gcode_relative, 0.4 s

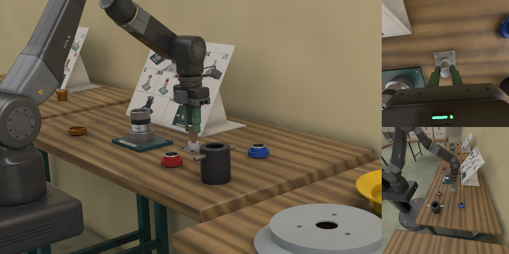R 611 41 65, 0 -1 -100, 0 -100 1, 26. Base. Camera -432 -1356 523, 58 78 -25, 80 -60 -4

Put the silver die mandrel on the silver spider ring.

G91 G1 X-15.5 Y33.7 Z57.9 A0.1 B-0.2 C0.0 S0.3
